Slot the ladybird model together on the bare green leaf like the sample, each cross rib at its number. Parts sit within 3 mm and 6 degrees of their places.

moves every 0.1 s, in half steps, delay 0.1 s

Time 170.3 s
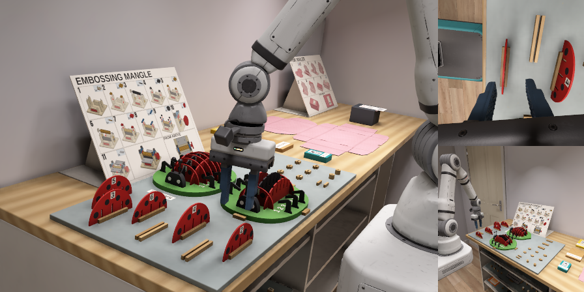C516 R519584456501600500409501541039e574449450

R498528493500522500500
hold
hold
R500500500499500502500
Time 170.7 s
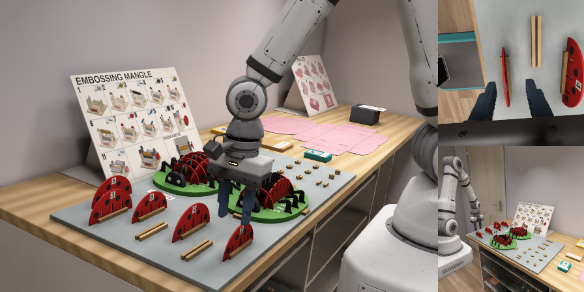C516 R519589454501600500415501553039e568452450

hold
hold
R505508498500500500480
R511518493
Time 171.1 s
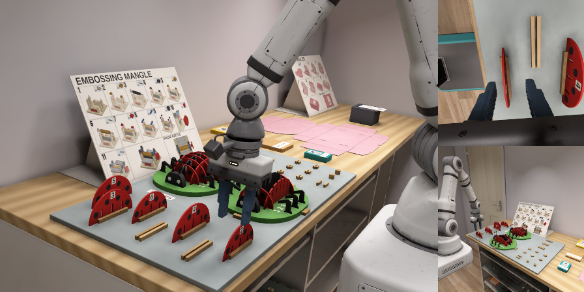C516 R519589454500600500415500553039e568452450

R512532492
R509538493
R505534498
R503524499500500500481
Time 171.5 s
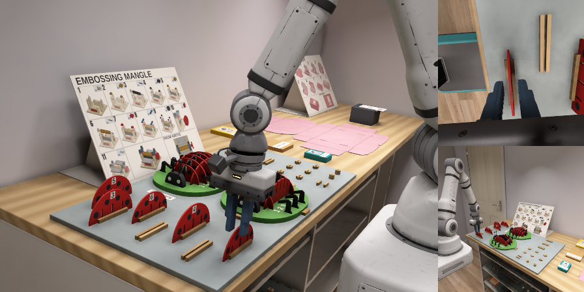C516 R521596453501600500415501553019e564454450

R500512500
R500506500
hold
hold
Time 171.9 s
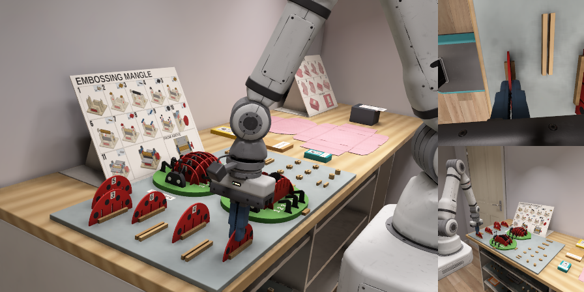C516 R521598453500600500415500553002e561455450

R502490501
R502474501500498500500
R501450503500484500500
R504432508500466500500
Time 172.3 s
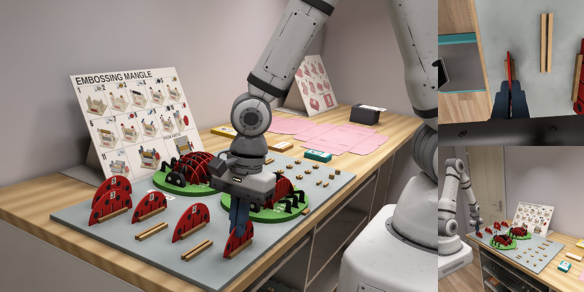C516 R521595453501600500415501553002e563454450

R509422522500452500500
R515426540500446500500
R520442561500442500500
R525462576501442498500
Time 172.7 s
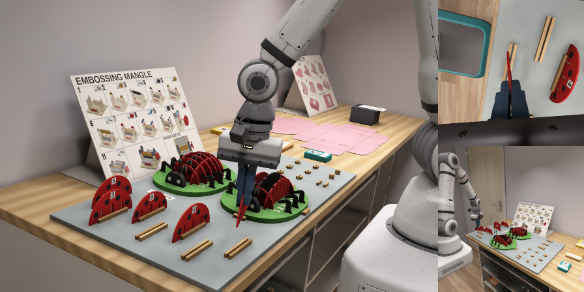C516 R523580458500600500402500521002e578448450

R530482586503440499500
R530494590502440501500
R532500591502440501500
R530500590503440499500
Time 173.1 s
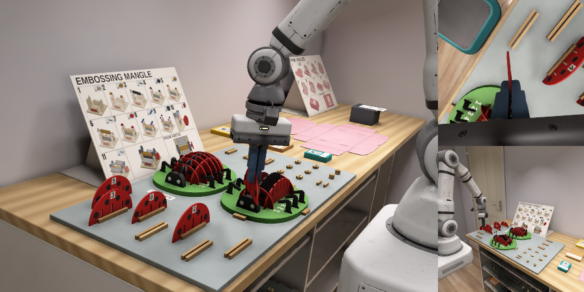C516 R529576476500600499402499480002e585446455

R530500590503440499500
R530500590501440498500
R532502591501440498500
R531506588503442499500
